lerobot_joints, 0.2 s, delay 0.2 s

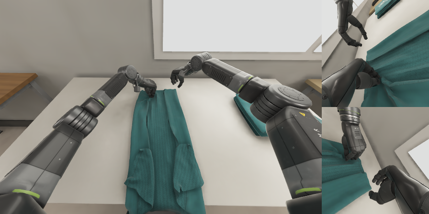R joints 90 24 -83 60 84 -50 -8, 696 -98 886, 10 0 -99, 74 66 8, 26, tips 15 27 125, 21 67 125, 4 67 125, -13 68 122, -28 70 109. L joints 73 14 -54 50 77 -65 -47, 664 61 819, 10 0 -100, -37 93 -4, 0, tips 15 -41 126, 22 -53 127, 2 -47 126, -12 -46 122, -28 -49 109. Torso joints 224. Base. Head 0 42. Camera 131 0 1309, 66 0 -75, 0 -100 0
{"right_j1.pos": 90.3, "right_j2.pos": 23.8, "right_j3.pos": -82.8, "right_j4.pos": 59.5, "right_j5.pos": 84.3, "right_j6.pos": -49.8, "right_j7.pos": -8.1, "right_grip.pos": 27, "right_thumb_x.pos": 15.5, "right_thumb_y.pos": 26.7, "right_thumb_z.pos": 124.6, "right_index_x.pos": 21.0, "right_index_y.pos": 66.9, "right_index_z.pos": 125.5, "right_middle_x.pos": 4.0, "right_middle_y.pos": 67.5, "right_middle_z.pos": 125.0, "right_ring_x.pos": -12.8, "right_ring_y.pos": 67.7, "right_ring_z.pos": 121.9, "right_little_x.pos": -27.7, "right_little_y.pos": 69.7, "right_little_z.pos": 109.3, "left_j1.pos": 73.4, "left_j2.pos": 13.9, "left_j3.pos": -53.6, "left_j4.pos": 50.4, "left_j5.pos": 77.3, "left_j6.pos": -65.0, "left_j7.pos": -47.0, "left_grip.pos": 0, "left_thumb_x.pos": 15.4, "left_thumb_y.pos": -41.4, "left_thumb_z.pos": 125.8, "left_index_x.pos": 21.6, "left_index_y.pos": -53.3, "left_index_z.pos": 126.5, "left_middle_x.pos": 2.2, "left_middle_y.pos": -47.2, "left_middle_z.pos": 125.6, "left_ring_x.pos": -12.4, "left_ring_y.pos": -46.3, "left_ring_z.pos": 121.8, "left_little_x.pos": -27.6, "left_little_y.pos": -49.1, "left_little_z.pos": 109.3, "t1.pos": 224.3, "forward.pos": 0.0, "left.pos": 0.0, "turn_left.pos": 0.0, "pan.pos": -0.1, "tilt.pos": 42.1}

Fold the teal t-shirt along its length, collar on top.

{"right_j1.pos": 90.3, "right_j2.pos": 23.9, "right_j3.pos": -82.8, "right_j4.pos": 59.6, "right_j5.pos": 84.3, "right_j6.pos": -49.8, "right_j7.pos": -8.0, "right_grip.pos": 26, "right_thumb_x.pos": 15.8, "right_thumb_y.pos": 26.3, "right_thumb_z.pos": 124.5, "right_index_x.pos": 20.8, "right_index_y.pos": 67.7, "right_index_z.pos": 125.1, "right_middle_x.pos": 3.7, "right_middle_y.pos": 67.8, "right_middle_z.pos": 125.6, "right_ring_x.pos": -12.8, "right_ring_y.pos": 67.7, "right_ring_z.pos": 121.8, "right_little_x.pos": -27.2, "right_little_y.pos": 70.1, "right_little_z.pos": 109.7, "left_j1.pos": 73.2, "left_j2.pos": 15.0, "left_j3.pos": -54.0, "left_j4.pos": 53.8, "left_j5.pos": 74.2, "left_j6.pos": -62.8, "left_j7.pos": -40.1, "left_grip.pos": 0, "left_thumb_x.pos": 19.9, "left_thumb_y.pos": -80.7, "left_thumb_z.pos": 106.1, "left_index_x.pos": 18.7, "left_index_y.pos": -29.4, "left_index_z.pos": 115.5, "left_middle_x.pos": 5.6, "left_middle_y.pos": -37.3, "left_middle_z.pos": 119.7, "left_ring_x.pos": -12.4, "left_ring_y.pos": -46.4, "left_ring_z.pos": 121.9, "left_little_x.pos": -27.5, "left_little_y.pos": -49.0, "left_little_z.pos": 109.3, "t1.pos": 224.3, "forward.pos": 0.1, "left.pos": 0.0, "turn_left.pos": 0.0, "pan.pos": -0.1, "tilt.pos": 42.0}
